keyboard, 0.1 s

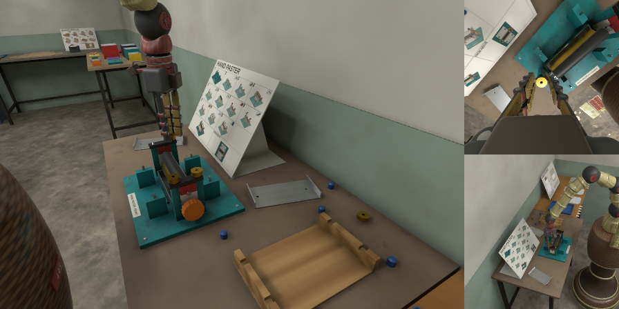R -181 295 669, 0 100 0, -27 0 -96, 32. Base. Camera 433, -2 49 87, 100 3 0

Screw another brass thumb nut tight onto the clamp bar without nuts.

> f1 q11
